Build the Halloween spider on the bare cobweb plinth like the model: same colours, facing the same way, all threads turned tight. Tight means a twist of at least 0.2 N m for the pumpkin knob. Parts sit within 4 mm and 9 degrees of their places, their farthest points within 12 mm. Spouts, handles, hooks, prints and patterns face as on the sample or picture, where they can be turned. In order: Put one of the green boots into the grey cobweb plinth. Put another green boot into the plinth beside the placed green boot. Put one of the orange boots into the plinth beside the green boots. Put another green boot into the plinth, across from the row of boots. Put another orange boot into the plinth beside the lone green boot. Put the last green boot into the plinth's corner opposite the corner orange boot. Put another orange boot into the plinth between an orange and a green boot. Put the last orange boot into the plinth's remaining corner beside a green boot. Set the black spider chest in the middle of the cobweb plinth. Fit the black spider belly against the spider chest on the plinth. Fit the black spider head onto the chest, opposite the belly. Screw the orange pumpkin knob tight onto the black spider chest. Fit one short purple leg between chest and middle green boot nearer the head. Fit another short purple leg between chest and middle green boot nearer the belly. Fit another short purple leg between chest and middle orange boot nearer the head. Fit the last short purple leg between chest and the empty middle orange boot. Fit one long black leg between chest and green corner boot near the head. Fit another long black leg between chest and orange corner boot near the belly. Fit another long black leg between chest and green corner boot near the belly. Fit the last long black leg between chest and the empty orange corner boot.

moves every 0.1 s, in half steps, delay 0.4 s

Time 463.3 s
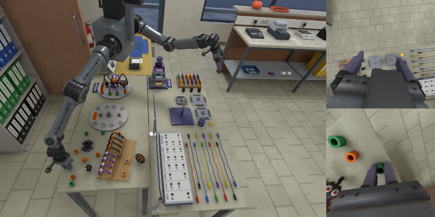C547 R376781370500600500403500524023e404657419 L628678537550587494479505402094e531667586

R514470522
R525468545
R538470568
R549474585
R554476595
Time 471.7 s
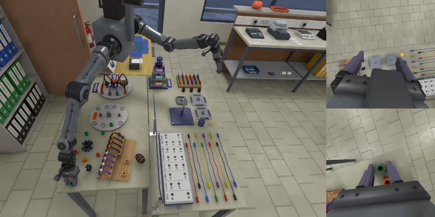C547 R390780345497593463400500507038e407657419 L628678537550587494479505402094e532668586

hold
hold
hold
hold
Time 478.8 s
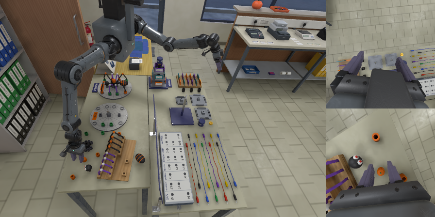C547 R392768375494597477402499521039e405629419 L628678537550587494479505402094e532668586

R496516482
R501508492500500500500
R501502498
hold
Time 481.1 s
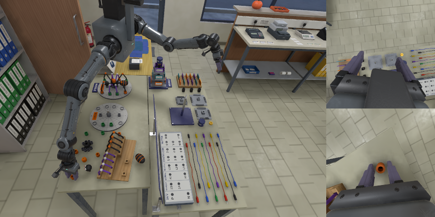C547 R388780355495598480403500524031e407654418 L628678537550587494479505402094e532668586

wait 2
R499488502
R499478508
R501470528
R502468554
R504468580
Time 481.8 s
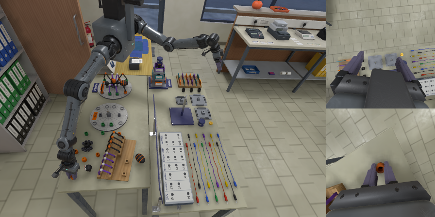C547 R388780356495598480403500524023e407654418 L628678537550587494479505402094e532668586

R505472601
R505478612e488434511
R505482618
R506484621
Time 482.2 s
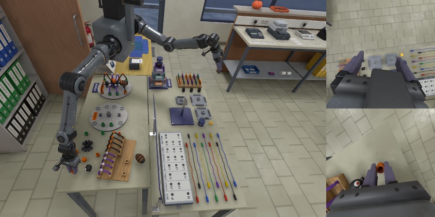C547 R388773364495598480403500524023e406643418 L628678537550587494479505402094e532668586

R504486620
R505490618
R506492621
R506494621
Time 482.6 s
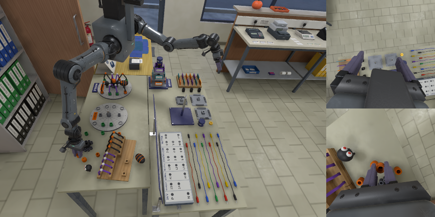C547 R390768389495598479403500524023e404628420 L628678537550587494479505402094e532668586

R504496620
R504500620
R505506618
R506512615
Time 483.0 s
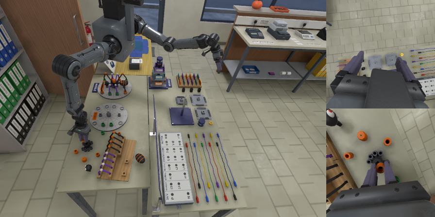C547 R391766416495598480403500524023e404622421 L628678537550587494479505402094e531668586

R505518606
R502528584
R502534560
R501530534
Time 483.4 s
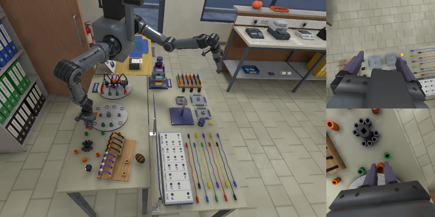C547 R392766443495598480403500524023e404629420 L628678537550587494479505402094e532668586

R500524513
hold
R503504499
hold
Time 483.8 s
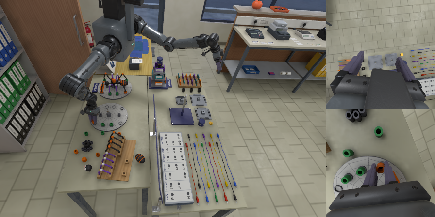C547 R393772460495598480403500524023e404647418 L628678538550587494479505402094e532668586

R500500500
hold
R498506499
R498512499
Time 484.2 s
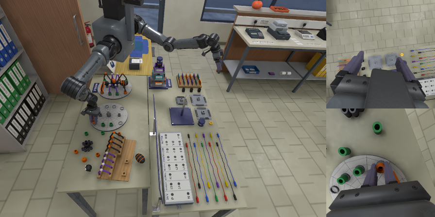C547 R393775461495598480403500524023e404651419 L628678537550587494479505402094e531668586

R500514500
R501512503
R500508500
hold
hold
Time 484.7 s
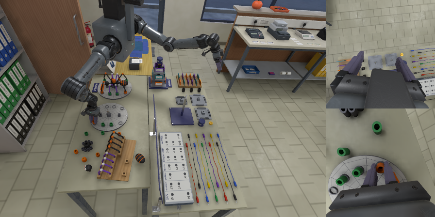C547 R393776460495598480403500524023e404653419 L628678537550587494479505402094e531668586

R500502500500500500516
R500500500
hold
hold
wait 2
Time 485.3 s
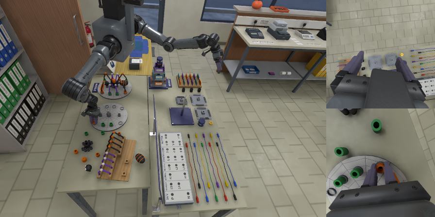C547 R393778461495598480403500524023e404654419 L628678537550587494479505402094e531668586

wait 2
R500496500 L500496500
R500484500e502486501 L500484500e500484500
R500470500e502470501 L500468500e500468500
R503458499e500458500 L500454500e500456500
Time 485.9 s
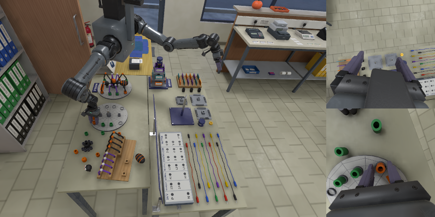C547 R393778461495598480403500524039e404654419 L628678537550587494479505402094e532668586

R500448500e498450499 L500450500e502452501
R498452499e498454499 L500454500e502456501
R500462500e500464500 L500464500e500464500
R502468501e500468500 L500468500e498466499
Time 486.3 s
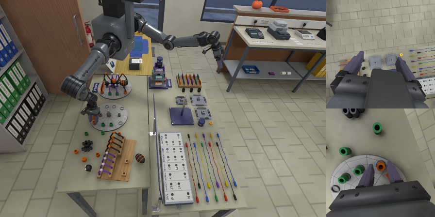C547 R393772461495598480403500524039e404650419 L628673537550587494479505402094e532664586

R500464500e500466500 L500464500e498464499
R497464501e500464500 L500464500e500464500
R500470500e500468500 L500470500e499466502
R498482499e502480501 L500482500e497476501
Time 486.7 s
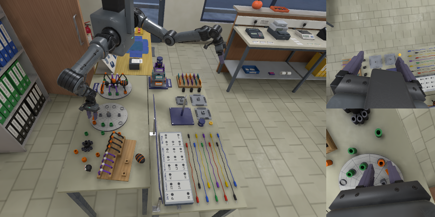C547 R393763461495598480403500524039e404640419 L628663537550587494479505402094e532654586

R500494500
hold
hold
hold
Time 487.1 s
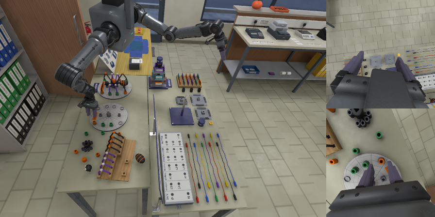C547 R393755460495598480403500524039e404632419 L628655537550587494479505402094e532646586

hold
R503490497
R509482493503498499500
R519488481504496499500
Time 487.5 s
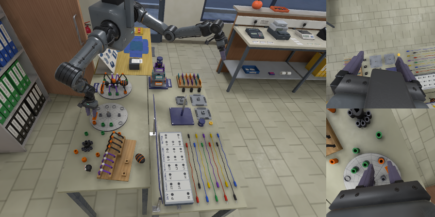C547 R393755461495598480403500524039e404632419 L628656537550587494479505402094e531645586

R530502470507494498500
R542520458511490498500
R550536448513488498500
R557550441515488499500
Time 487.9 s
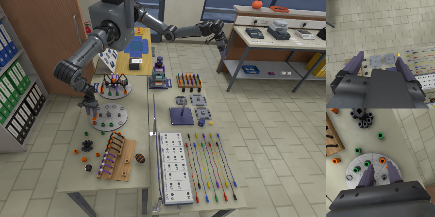C547 R394753459495598481403500523039e404628419 L628655537550587494479505402094e531645586

R556558443515488499500
R543558456513490498500
R530550470511492500500
R516538484507494498500
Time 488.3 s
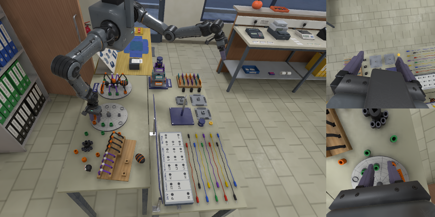C547 R404759449498599489401500516039e404622418 L628655537550587494479505402094e531645586

R508524494504496499500
R500512500
hold
hold
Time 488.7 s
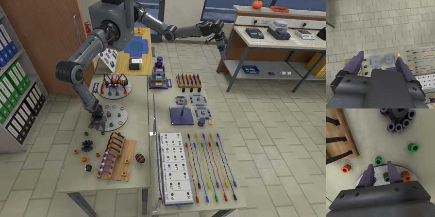C547 R413771440500600499400500508039e407628418 L628655537550587494479505402094e532645586

R500500500
hold
R502506501
R502516501
R502526501
R502530501
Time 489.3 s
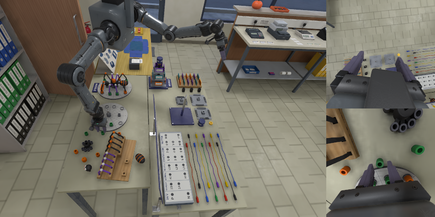C547 R413773440499600500400499507039e408630418 L628655537550587494479505402094e532645586

R502526501
R500518500
R501510498
hold
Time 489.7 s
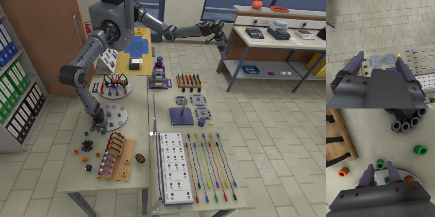C547 R414777440499600500400499507039e408634418 L628655537550587494479505402094e532645586

R500500500
hold
hold
hold
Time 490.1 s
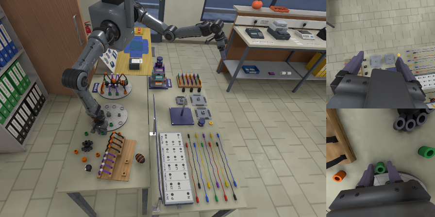C547 R414781440499600500400499507039e410638419 L628655537550587494479505402094e532645586

R500500500500500500461
hold
hold
hold
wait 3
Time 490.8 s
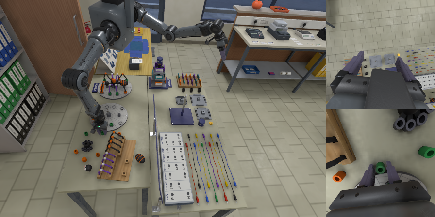C547 R414781440499600500400499507028e410638419 L628655537550587494479505402094e532645586

hold
R500488500
R501476503
R505462510
R510454525
R516456544
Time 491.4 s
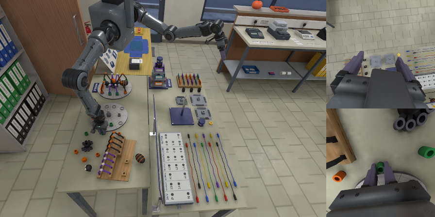C547 R414781440499600500400499507022e409638419 L628655537550587494479505402094e532645586

R524464564
R532474585
R538482598
R541492606
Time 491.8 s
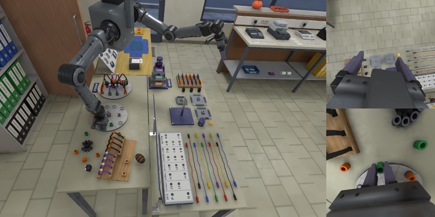C547 R415772444499600500400499507022e408631418 L628655537550587494479505402094e532645586

R541500608
R541506608
R541510608
R540514603
